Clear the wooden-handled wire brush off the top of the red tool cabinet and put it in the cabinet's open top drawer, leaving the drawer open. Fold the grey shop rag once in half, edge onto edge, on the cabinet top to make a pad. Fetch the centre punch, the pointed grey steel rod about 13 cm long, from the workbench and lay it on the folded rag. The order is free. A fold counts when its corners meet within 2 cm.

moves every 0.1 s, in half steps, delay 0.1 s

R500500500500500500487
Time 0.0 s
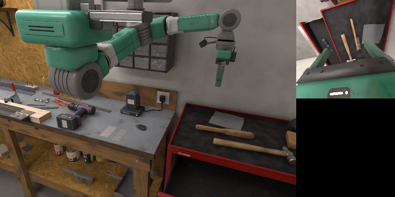C524 R574562430500600500535500594110e493517457

R510526505
R527568512500498500484
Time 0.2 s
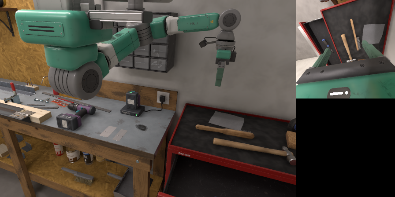C524 R574562430500600500535500594097e493517457

R541602518500496500500e526554500
R545612519500496500487e530556496
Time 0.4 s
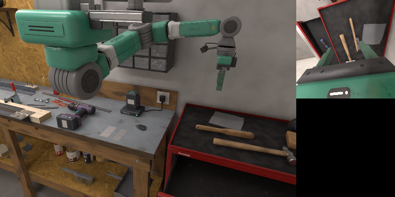C524 R577570432500600500534500594084e494520457

R545614521500496500500e534558492
R545614521500496500484e535560488
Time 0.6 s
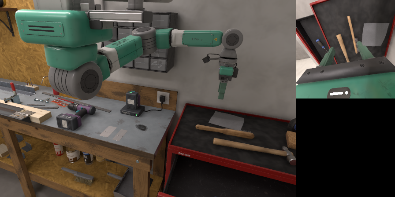C524 R582581434499600500533501594071e498526457

R543614519502496498500e535562486
R541616520502496498500e531564484
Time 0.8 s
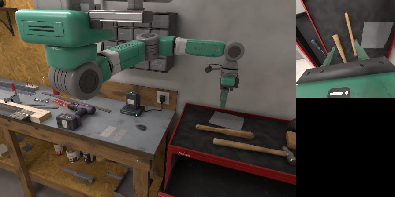C524 R586592436499600500532501595055e501532455

R533618516e527564484
R525620513500498498500
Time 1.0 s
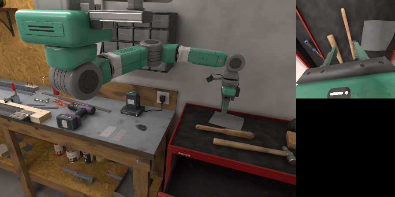C524 R590603437499600500530500595055e504538454

R514594507
R506548504
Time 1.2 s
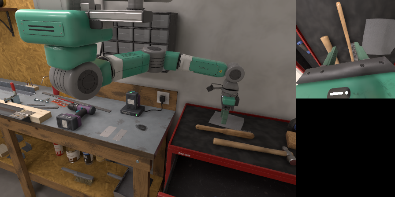C524 R592615438499600499530501595055e507545452

R504512502
hold
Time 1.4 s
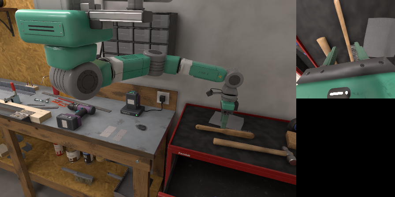C524 R592618439500600500530500595055e508548451

hold
R496530506500496500481
R495558512e498526500
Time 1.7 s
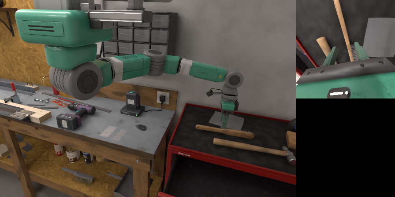C524 R593618438500600500530500595055e508548452

R493566510500496500500
R498544506
